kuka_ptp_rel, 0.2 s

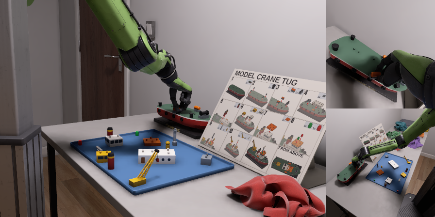R joints 9 31 74 -62 57, 493 -475 88, 1 0 -100, 56 -83 0, 0, tips 14 41 123, 27 58 126, 5 48 120, -10 43 56. Torso joints 870. Base. Camera -889 -443 397, 98 2 -22, 3 -100 2

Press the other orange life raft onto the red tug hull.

PTP_REL {A1 0.11, A2 -0.03, A3 -0.24, A4 0.13, A5 -0.06}
